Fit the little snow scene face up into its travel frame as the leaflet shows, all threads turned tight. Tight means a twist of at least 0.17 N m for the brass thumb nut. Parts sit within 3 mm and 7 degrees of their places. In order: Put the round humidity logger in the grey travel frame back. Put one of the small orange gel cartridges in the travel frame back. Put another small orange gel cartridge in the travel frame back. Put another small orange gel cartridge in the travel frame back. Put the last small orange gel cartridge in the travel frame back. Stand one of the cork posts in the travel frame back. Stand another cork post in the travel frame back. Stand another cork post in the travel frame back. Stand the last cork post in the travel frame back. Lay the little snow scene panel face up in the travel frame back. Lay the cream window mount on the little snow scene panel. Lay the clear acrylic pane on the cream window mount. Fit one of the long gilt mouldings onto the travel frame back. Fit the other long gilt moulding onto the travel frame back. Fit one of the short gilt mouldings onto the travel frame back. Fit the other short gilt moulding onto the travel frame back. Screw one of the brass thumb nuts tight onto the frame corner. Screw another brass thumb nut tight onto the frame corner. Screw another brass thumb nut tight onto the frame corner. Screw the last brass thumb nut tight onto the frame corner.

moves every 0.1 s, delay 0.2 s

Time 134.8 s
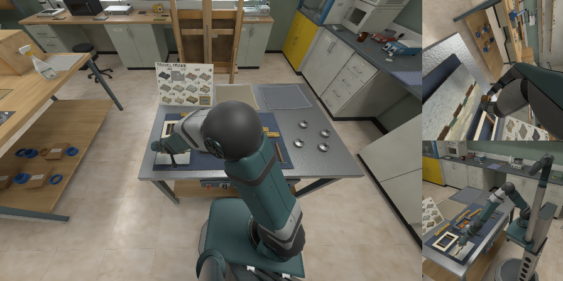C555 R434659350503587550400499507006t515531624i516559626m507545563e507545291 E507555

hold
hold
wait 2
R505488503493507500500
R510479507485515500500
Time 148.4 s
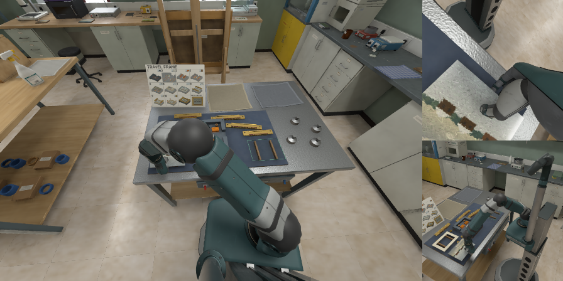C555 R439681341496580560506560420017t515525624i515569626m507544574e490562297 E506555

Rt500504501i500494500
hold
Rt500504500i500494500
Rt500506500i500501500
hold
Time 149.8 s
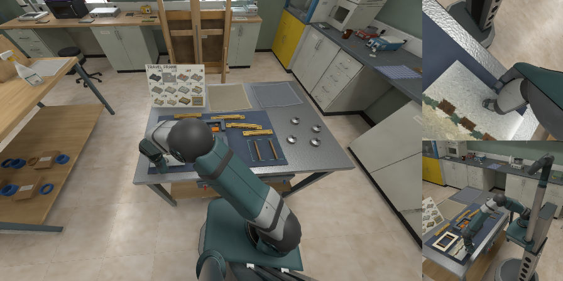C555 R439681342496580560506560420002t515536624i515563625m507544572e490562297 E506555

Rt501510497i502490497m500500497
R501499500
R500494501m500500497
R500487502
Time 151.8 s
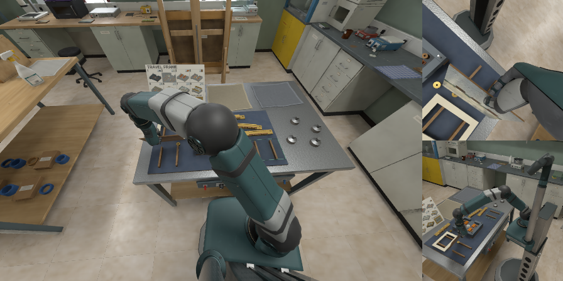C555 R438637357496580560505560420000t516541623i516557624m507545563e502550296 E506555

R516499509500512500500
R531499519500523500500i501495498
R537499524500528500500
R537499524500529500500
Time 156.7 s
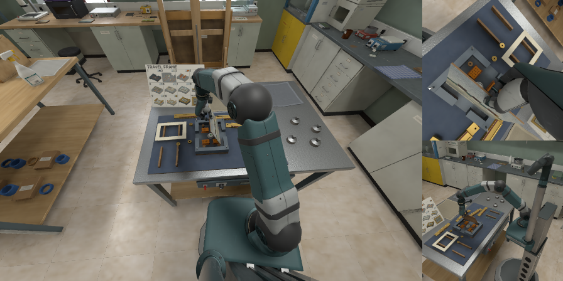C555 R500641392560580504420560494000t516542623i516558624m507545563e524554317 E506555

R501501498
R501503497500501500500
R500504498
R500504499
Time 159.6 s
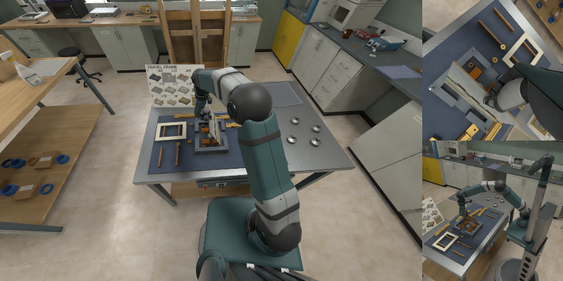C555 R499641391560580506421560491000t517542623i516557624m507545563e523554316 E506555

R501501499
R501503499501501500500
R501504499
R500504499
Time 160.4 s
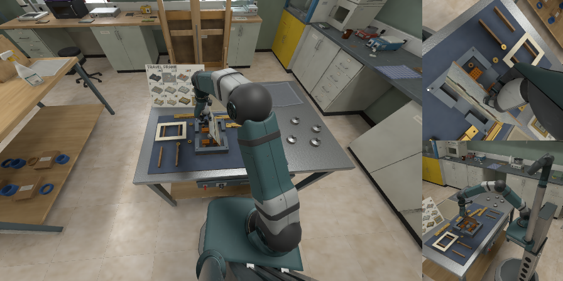C555 R499643390560580507420560492000t517542623i516557624m507545563e524553316 E506555

R500505500
R500504500
hold
hold
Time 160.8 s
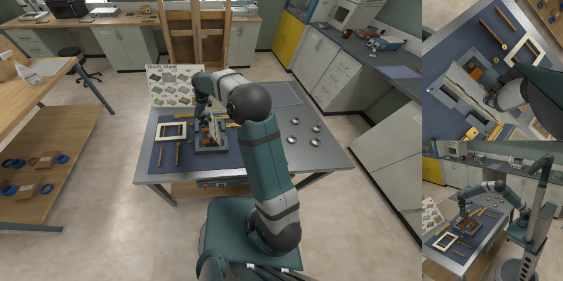C555 R499645390560580506420560492000t517542623i516557624m507545563e523554316 E506555

hold
R501495500
R501491500
R500490501
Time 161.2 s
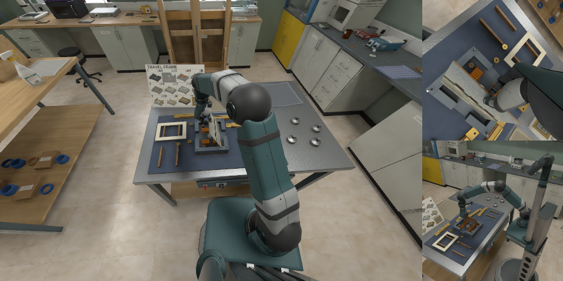C555 R499645390560580506420560492000t517542623i516557624m507545563e523553316 E506555

R500492502
R500495502
Rt500507498i501493498
hold
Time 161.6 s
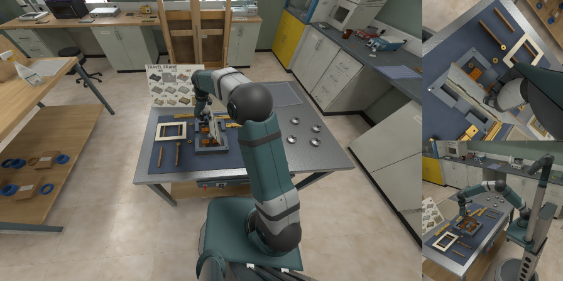C555 R499641390560580507420560492000t517542623i516557624m507545563e524553316 E506555

hold
R499500502500502500500
R498501504499505500500
R498501504499507500500
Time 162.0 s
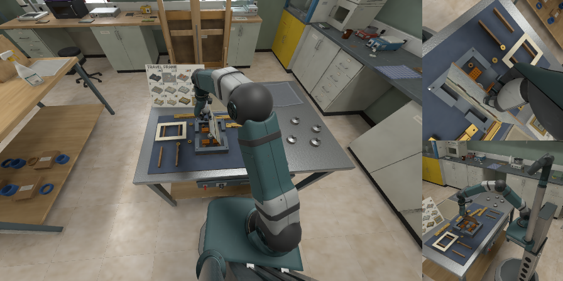C555 R499641391560580506420560493000t516542624i516557625m507545563e523553316 E506555

R498501504500507500500
R498501504500506500500
R498500504500506500500
R498500505500507500500t500507497i501492497
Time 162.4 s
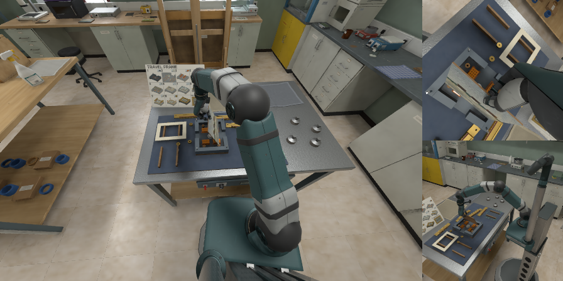C555 R498642392560580499420560501000t516542624i516557625m507545563e523556318 E506555

R498501504500506500500
R499500502500504500500
hold
R500499500
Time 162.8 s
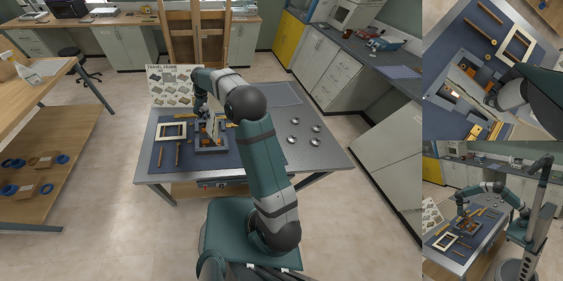C555 R497642394560580494421560507000t516542623i516557624m507545563e522558320 E506555

hold
hold
R500500500
hold
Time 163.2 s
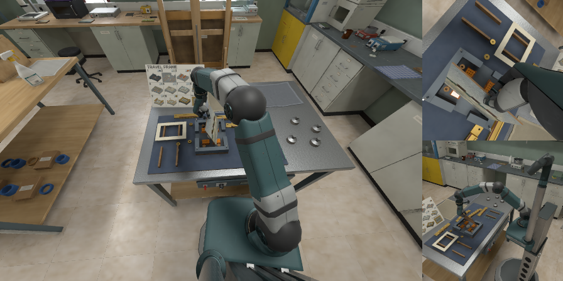C555 R497642394560580494421560507000t516542623i516557624m507545563e522558320 E506555

R501501500
R500502501
R500503501
R500504500
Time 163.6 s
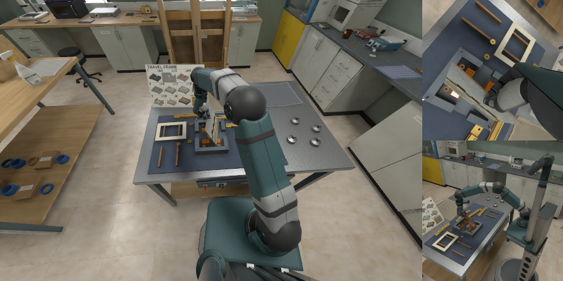C555 R497642394560580494421560507000t516542623i516557624m507545563e522558320 E506555

R500504500
R500504499501499500500
R501503497501496500500
R502501496500493500500
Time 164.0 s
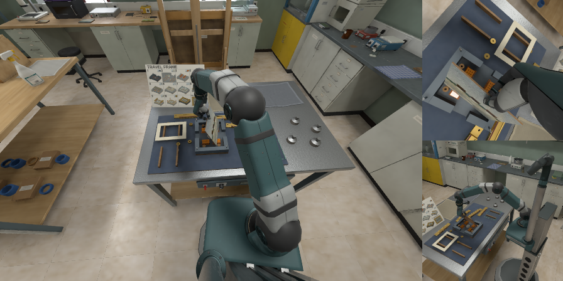C555 R497644394560580494420560507000t516542623i516557624m507545563e522558320 E506555

R502500495500492500500
R502501495500491500500
R502500495500491500500
R502500495500492500500
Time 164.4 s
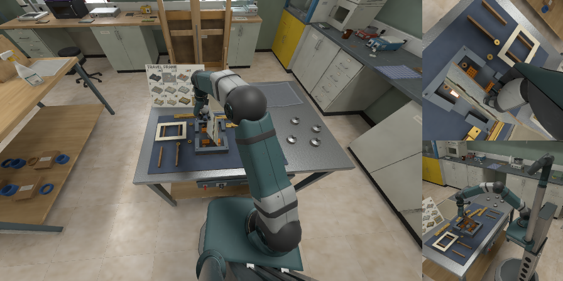C555 R498645392560580502420560498000t516542623i516557624m507545563e522556319 E506555

R502501497500495500500
R501503498
hold
R500501500
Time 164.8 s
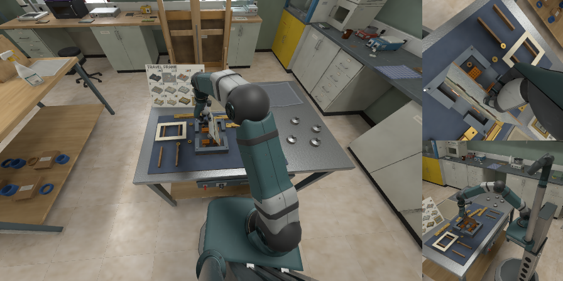C555 R499646391560580507420560492000t516542623i516557624m507545563e523555317 E506555

hold
hold
R491505499
R483510498
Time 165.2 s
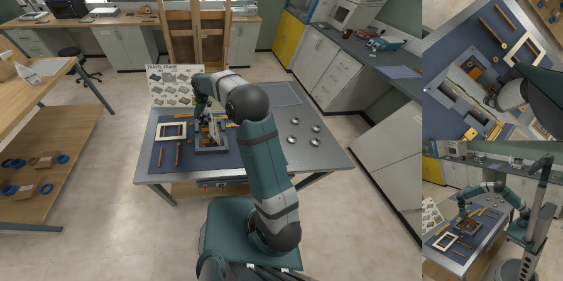C555 R499646391560580507420560492000t516542623i516557624m507545563e523555318 E506555

R479513498
R480515498500499500500
R482516499
R483517499t500505498i501494498
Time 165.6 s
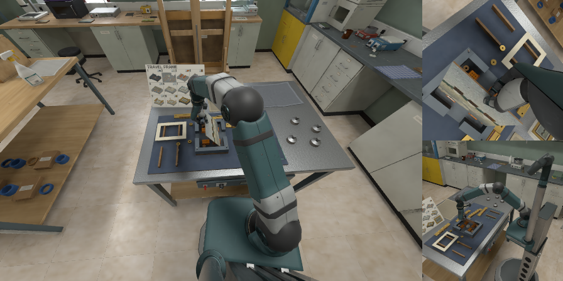C555 R491651390560580507421560492000t516542623i516557624m507545563e518559319 E506555

R484518499t500502500i500498500
R486518499t500498500i500501500
R490518499t500496500i500502499
R493517499t500494500i500504499
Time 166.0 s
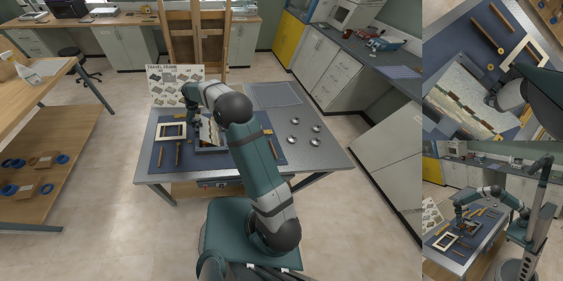C555 R484658390560580507421560491000t516542623i516558625m507545563e514564321 E506555

R495517499t500485501i500511500m500498503
R495517500t499487501i499512501m500499503
R497515500i499511501m499499509
R499512500m499499507
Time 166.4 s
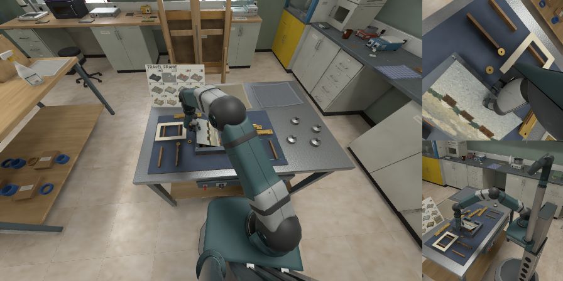C555 R481667390560580507421560491012t516529624i516569625m507544565e512568323 E506555

R500510500m500500506
R500508500
R501505500i500499500m500500502
Ri500498499
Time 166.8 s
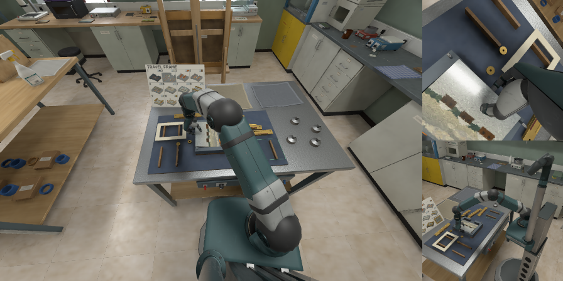C555 R481671390560580507421560491018t515526624i515575626m506543572e511571324 E506555

Ri500496500m500500501
Ri500496500
Ri500496500
hold
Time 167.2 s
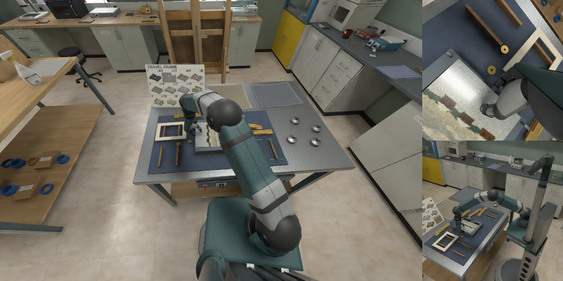C555 R481672390560580507421560491017t515526624i515573625m506543574e511571325 E506555

R500503499500501500500i500497500
R501508498500503500500
R496508498500503500500
R488503499500502500500i500498500
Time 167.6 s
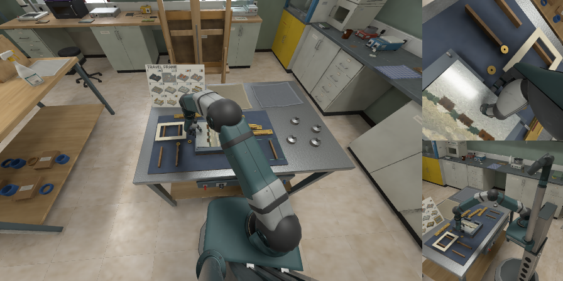C555 R481673390560580506420560492016t515526624i515570625m507543574e511571325 E506555

R488497499
R496493499i500499500
R505492500
R512496501
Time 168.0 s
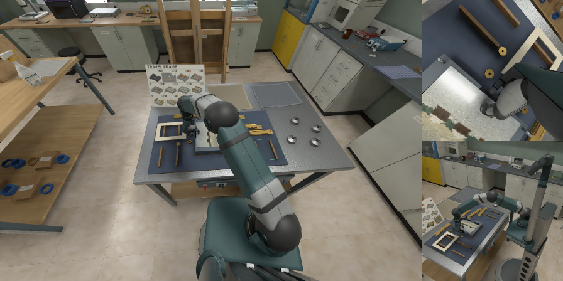C555 R477673389560580505420560494015t515526624i515568625m507543574e509572324 E506555

R514499501
R513500501
R510500501
R507500500
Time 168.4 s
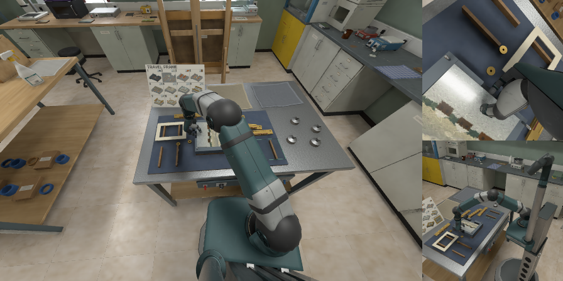C555 R482672389560580505420560494015t515526624i515568626m507543574e512570324 E506555

R504500500
hold
R501502500
R500504500
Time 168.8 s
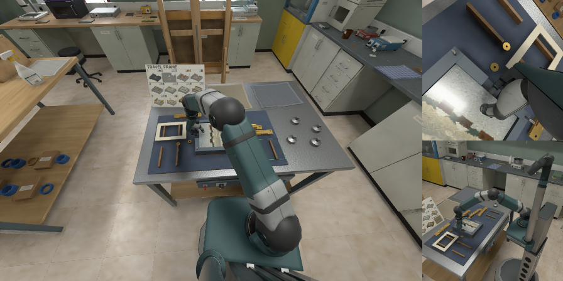C555 R484672390560580505420560494015t515526624i515568626m507543574e513569324 E506555

R499505500
R498504500
R496501500
R495497500
